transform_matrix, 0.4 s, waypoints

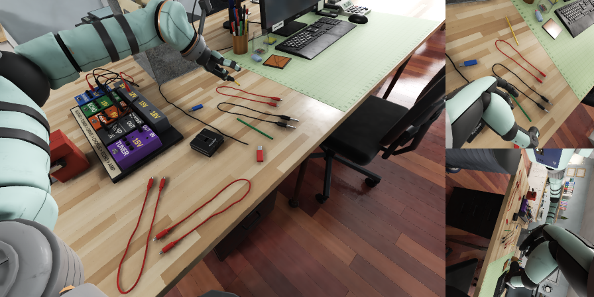R 442 -366 270, 73 23 -65, -30 95 0, 14, tips 14 21 90, 14 58 92, 5 37 62. L 631 262 197, 16 -87 -46, -46 -48 75, 41, tips 13 -2 98, 13 -76 99, 5 -37 62. Base. Head 28 38. Camera 187 40 484, 53 36 -76, 45 -89 -11
right matrix: -0.616 -0.300 0.728 0.442 -0.195 0.954 0.228 -0.366 -0.763 -0.001 -0.646 0.270; gripper: 0.014; thumb: 0.014 0.021 0.090; index: 0.014 0.058 0.092; middle: 0.005 0.037 0.062
left matrix: 0.872 -0.463 0.157 0.631 -0.096 -0.476 -0.874 0.262 0.480 0.748 -0.459 0.197; gripper: 0.041; thumb: 0.013 -0.002 0.098; index: 0.013 -0.076 0.099; middle: 0.005 -0.037 0.062
base: 0.000 0.000 0.000
head: 0.482 0.668

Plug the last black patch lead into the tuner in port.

right matrix: -0.614 -0.300 0.730 0.442 -0.195 0.954 0.228 -0.366 -0.764 -0.002 -0.645 0.270; thumb: 0.014 0.021 0.091
left matrix: 0.635 -0.771 0.042 0.653 -0.445 -0.410 -0.796 0.238 0.631 0.487 -0.604 0.162; index: 0.013 -0.075 0.099
